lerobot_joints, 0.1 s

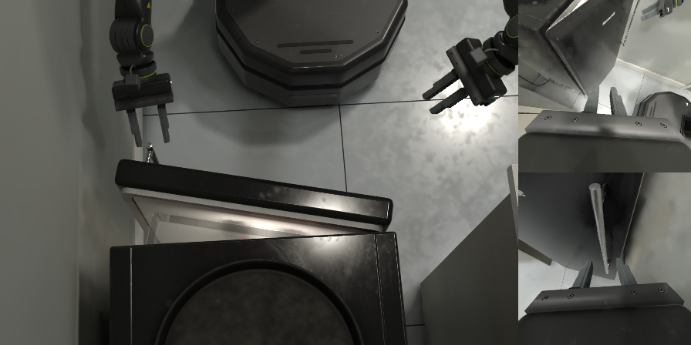R joints 6 19 65 -136 26 -31, 561 -370 669, 74 9 -66, 12 -99 0, 44. L joints 22 13 80 53 -83 114, 576 157 822, 24 -65 -72, -94 -33 -1, 20. Torso joints 744. Camera 1128 -165 2214, -30 0 -95, 5 100 -2
{"right_j1.pos": 5.8, "right_j2.pos": 19.0, "right_j3.pos": 64.8, "right_j4.pos": -136.3, "right_j5.pos": 25.8, "right_j6.pos": -30.8, "right_grip.pos": 40, "left_j1.pos": 22.0, "left_j2.pos": 12.9, "left_j3.pos": 79.8, "left_j4.pos": 53.3, "left_j5.pos": -82.6, "left_j6.pos": 113.9, "left_grip.pos": 18, "t1.pos": 744.0}

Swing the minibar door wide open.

{"right_j1.pos": 5.3, "right_j2.pos": 19.2, "right_j3.pos": 66.3, "right_j4.pos": -137.5, "right_j5.pos": 26.6, "right_j6.pos": -29.3, "right_grip.pos": 40, "left_j1.pos": 22.1, "left_j2.pos": 13.0, "left_j3.pos": 80.4, "left_j4.pos": 53.4, "left_j5.pos": -83.1, "left_j6.pos": 114.5, "left_grip.pos": 18, "t1.pos": 719.2}
